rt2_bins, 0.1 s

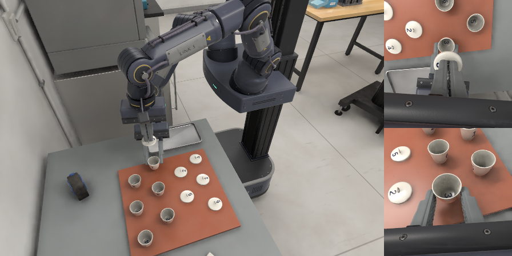R 536 418 41, 17 79 -58, 98 -20 0, 34. L 542 435 172, 0 -1 -100, 98 -20 0, 2. Camera 579 951 684, -22 -69 -69, -95 31 0

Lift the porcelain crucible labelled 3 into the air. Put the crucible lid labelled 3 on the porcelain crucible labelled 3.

0 128 128 126 128 128 129 135 128 128 128 128 128 128 255
